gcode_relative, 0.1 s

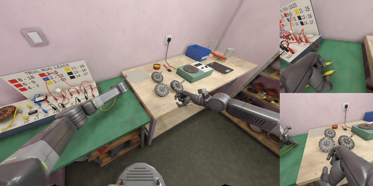R 461 -231 989, 2 67 -74, 100 -3 0, 12, tips 17 28 106, 18 66 108, 6 43 74, -10 40 66, -22 39 60. L 664 194 879, 43 -11 -89, -32 -95 -4, 17, tips 17 -23 106, 17 -67 107, 7 -43 75, -10 -40 66, -21 -39 60. Base. Head 0 45. Camera 76 -2 1460, 70 0 -71, 0 -100 0

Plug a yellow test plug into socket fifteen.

T1 G91 G1 X0.0 Y0.0 Z0.0 A0.0 B0.0 C0.0 S11.8
T2 G91 G1 X-0.2 Y0.3 Z-1.8 A0.1 B-0.5 C0.6 S13.2
